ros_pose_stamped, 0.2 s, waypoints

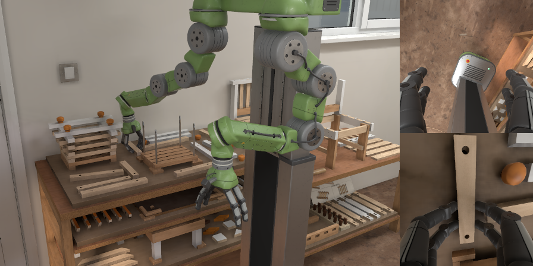R 189 -703 41, -14 0 -99, -99 0 14, 25, tips 18 -20 147, 18 21 147, -18 20 147, -18 -21 147. L 265 190 153, 0 0 -100, 34 -94 0, 126, tips 18 74 147, 18 -74 147, -18 -74 147, -18 74 147. Base. Camera 862 1073 770, -48 -81 -33, -86 51 1
right_pose: {position: {x: 0.1890, y: -0.7034, z: 0.0408}, orientation: {x: 0.704, y: -0.707, z: -0.052, w: 0.050}}
right_gripper: {position: 0.0250}
right_thumb: {thumb_x: 0.0184, thumb_y: -0.0204, thumb_z: 0.1469}
right_index: {index_x: 0.0184, index_y: 0.0206, index_z: 0.1470}
right_middle: {middle_x: -0.0184, middle_y: 0.0204, middle_z: 0.1470}
right_ring: {ring_x: -0.0184, ring_y: -0.0208, ring_z: 0.1469}
left_pose: {position: {x: 0.2646, y: 0.1901, z: 0.1526}, orientation: {x: -0.985, y: -0.175, z: 0.000, w: 0.000}}
left_gripper: {position: 0.1261}
left_thumb: {thumb_x: 0.0184, thumb_y: 0.0740, thumb_z: 0.1466}
left_index: {index_x: 0.0184, index_y: -0.0741, index_z: 0.1465}
left_middle: {middle_x: -0.0184, middle_y: -0.0741, middle_z: 0.1465}
left_ring: {ring_x: -0.0184, ring_y: 0.0741, ring_z: 0.1465}
base: {forward: 0.0000, left: 0.0000, turn_left: 0.000}

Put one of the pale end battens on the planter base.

right_pose: {position: {x: 0.1892, y: -0.7031, z: 0.0472}, orientation: {x: 0.704, y: -0.707, z: -0.052, w: 0.050}}
right_gripper: {position: 0.0086}
right_thumb: {thumb_x: 0.0184, thumb_y: -0.0123, thumb_z: 0.1431}
right_index: {index_x: 0.0184, index_y: 0.0056, index_z: 0.1415}
right_middle: {middle_x: -0.0184, middle_y: 0.0059, middle_z: 0.1415}
right_ring: {ring_x: -0.0184, ring_y: -0.0063, ring_z: 0.1414}
left_pose: {position: {x: 0.2648, y: 0.1899, z: 0.1526}, orientation: {x: -0.985, y: -0.175, z: 0.000, w: 0.000}}
